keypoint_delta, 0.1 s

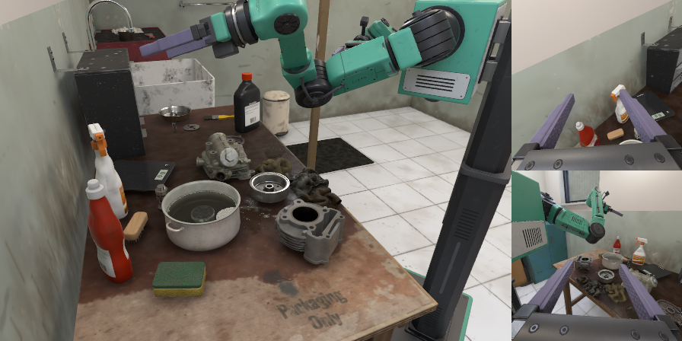R 295 218 1132, -48 7 -87, -87 5 49, 80. L -168 111 635, -94 30 17, 24 20 95, 80. Camera 539, 0 49 87, 100 1 0

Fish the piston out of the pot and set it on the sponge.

R500500500501500500500500500 L478548522533536514510544520
